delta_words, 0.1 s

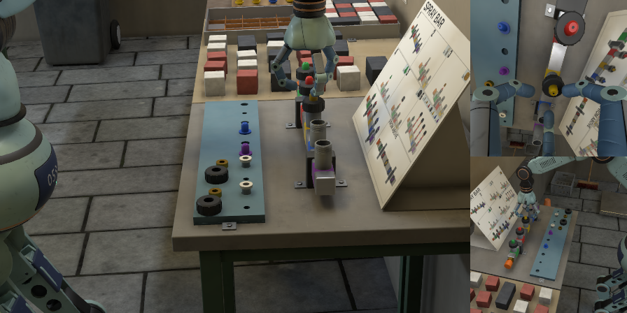R 121 513 1417, 0 100 0, 95 0 -30, 46, tips 0 -31 132, 27 15 132, -27 16 132. Base. Camera 647, -2 41 91, 100 4 0

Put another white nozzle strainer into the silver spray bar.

R left 29 up 17 near 18 ccw 14 open 1i500500500m501500500 B500500500
